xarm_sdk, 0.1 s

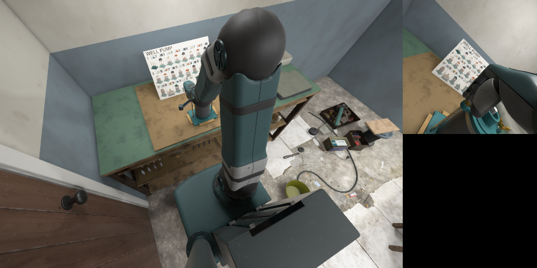R 551 -29 215, 34 -3 -94, 94 -8 34, 0, tips 21 44 80, 18 43 123, 6 44 74. Base. Head -24 60. Camera 0 145 797, 46 -21 -86, -41 -91 0
arm.set_servo_cartesian([551.0, -28.9, 214.6, 159.8, 0.1, 84.9])
arm.set_gripper_position(0)
arm.move_thumb(20.7, 44.3, 80.2)
arm.move_index(18.3, 43.0, 122.8)
arm.move_middle(6.0, 43.8, 74.4)
base.move(0.0, 0.0, 0.0)
head.move(-24.4, 59.7)

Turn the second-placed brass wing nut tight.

arm.set_servo_cartesian([560.5, -42.7, 214.4, 159.9, 0.1, 83.6])
arm.move_thumb(20.6, 44.5, 80.2)
arm.move_index(17.7, 46.7, 124.4)
arm.move_middle(6.0, 43.8, 74.3)
base.move(0.2, 0.0, 0.0)
